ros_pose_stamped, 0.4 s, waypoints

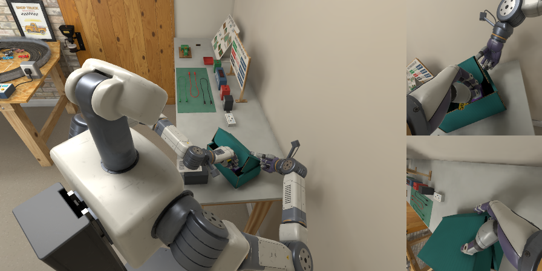R 618 -95 124, -10 96 -27, 67 -13 -73, 96, tips 16 -6 123, 24 105 125, 6 104 126, -9 40 65, -22 39 60. L 496 -50 123, 38 -28 -88, -88 17 -44, 0, tips 16 -43 124, 23 -54 125, 5 -49 125, -10 -41 60, -22 -41 55. Base. Camera -76 -330 915, 55 44 -71, 67 -74 5
right_pose: {position: {x: 0.6182, y: -0.0948, z: 0.1242}, orientation: {x: -0.730, y: -0.318, z: -0.180, w: 0.578}}
right_gripper: {position: 0.0957}
right_thumb: {thumb_x: 0.0159, thumb_y: -0.0062, thumb_z: 0.1233}
right_index: {index_x: 0.0240, index_y: 0.1046, index_z: 0.1247}
right_middle: {middle_x: 0.0062, middle_y: 0.1044, middle_z: 0.1257}
right_ring: {ring_x: -0.0091, ring_y: 0.0404, ring_z: 0.0654}
right_little: {little_x: -0.0216, little_y: 0.0386, little_z: 0.0596}
left_pose: {position: {x: 0.4960, y: -0.0502, z: 0.1228}, orientation: {x: -0.600, y: 0.761, z: -0.238, w: 0.066}}
left_gripper: {position: 0.0000}
left_thumb: {thumb_x: 0.0160, thumb_y: -0.0431, thumb_z: 0.1242}
left_index: {index_x: 0.0234, index_y: -0.0543, index_z: 0.1252}
left_middle: {middle_x: 0.0055, middle_y: -0.0493, middle_z: 0.1248}
left_ring: {ring_x: -0.0098, ring_y: -0.0409, ring_z: 0.0600}
left_little: {little_x: -0.0216, little_y: -0.0405, little_z: 0.0550}
base: {forward: 0.0000, left: 0.0000, turn_left: 0.000}

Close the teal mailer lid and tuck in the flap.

right_pose: {position: {x: 0.6150, y: -0.0935, z: 0.1149}, orientation: {x: -0.731, y: -0.381, z: -0.241, w: 0.512}}
right_gripper: {position: 0.0958}
right_thumb: {thumb_x: 0.0134, thumb_y: -0.0056, thumb_z: 0.1232}
right_index: {index_x: 0.0239, index_y: 0.1046, index_z: 0.1249}
right_middle: {middle_x: 0.0062, middle_y: 0.1046, middle_z: 0.1256}
right_ring: {ring_x: -0.0104, ring_y: 0.0405, ring_z: 0.0666}
right_little: {little_x: -0.0214, little_y: 0.0386, little_z: 0.0596}
left_pose: {position: {x: 0.4982, y: -0.0460, z: 0.1172}, orientation: {x: -0.588, y: 0.770, z: -0.238, w: 0.062}}
left_thumb: {thumb_x: 0.0151, thumb_y: -0.0459, thumb_z: 0.1230}
left_index: {index_x: 0.0234, index_y: -0.0542, index_z: 0.1247}
left_middle: {middle_x: 0.0063, middle_y: -0.0481, middle_z: 0.1243}
left_ring: {ring_x: -0.0099, ring_y: -0.0410, ring_z: 0.0598}
left_little: {little_x: -0.0204, little_y: -0.0402, little_z: 0.0551}
base: {forward: 0.0002, left: -0.0002, turn_left: -0.001}
